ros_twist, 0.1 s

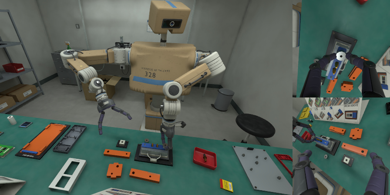R 411 -205 161, 45 54 -71, 37 -84 -40, 126, tips 0 -84 140, 0 84 141. L 433 58 91, 0 0 -100, 92 38 0, 21, tips 0 19 145, 0 -19 146. Base. Camera 903 9 641, -85 -10 -51, -14 99 3

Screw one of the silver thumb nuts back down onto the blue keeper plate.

right_twist: {linear: {x: 0.000, y: 0.000, z: 0.000}, angular: {x: 0.00, y: 0.00, z: 0.00}}
right_gripper: {position: 0.126}
right_thumb: {thumb_x: 0.000, thumb_y: 0.000, thumb_z: 0.000}
right_index: {index_x: 0.000, index_y: 0.000, index_z: 0.000}
left_twist: {linear: {x: 0.001, y: -0.001, z: -0.003}, angular: {x: -0.01, y: 0.00, z: -2.23}}
left_gripper: {position: 0.006}
left_thumb: {thumb_x: 0.000, thumb_y: 0.000, thumb_z: 0.000}
left_index: {index_x: 0.000, index_y: 0.000, index_z: 0.000}
cmd_vel: {linear: {x: 0.000, y: 0.000}, angular: {z: 0.00}}
